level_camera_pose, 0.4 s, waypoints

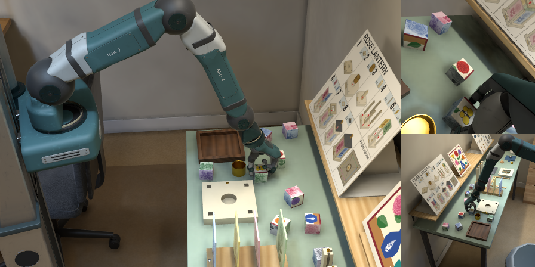R 135 1101 1247, -21 98 -4, 96 21 17, 23, tips 15 19 124, 15 71 125, 6 44 68. Base. Camera 1129, -2 60 80, 100 4 0
R534775562479598496596521517023t500500500i500500500m500500500 B500500500

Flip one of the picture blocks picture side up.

R534775563495595471581521555008t500505499i500496499
